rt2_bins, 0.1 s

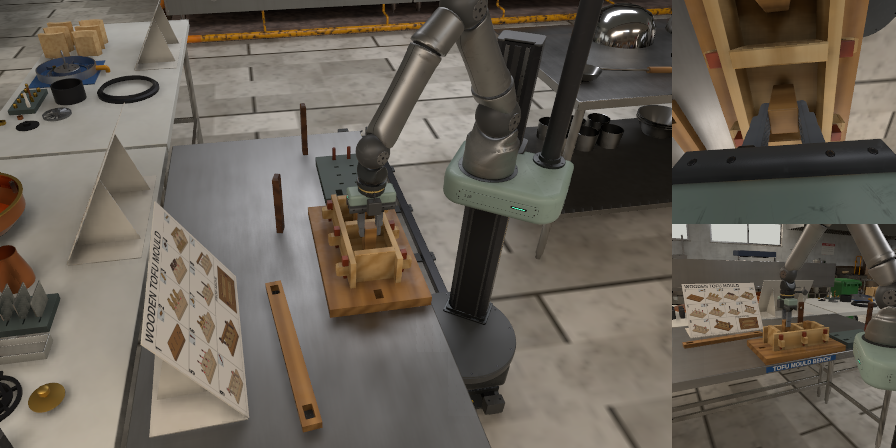R 432 -194 132, 0 0 -100, -59 81 0, 30. Base. Camera 1421 211 969, -71 -36 -61, -45 90 -1

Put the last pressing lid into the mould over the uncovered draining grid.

0 128 128 126 128 128 128 210 128 128 128
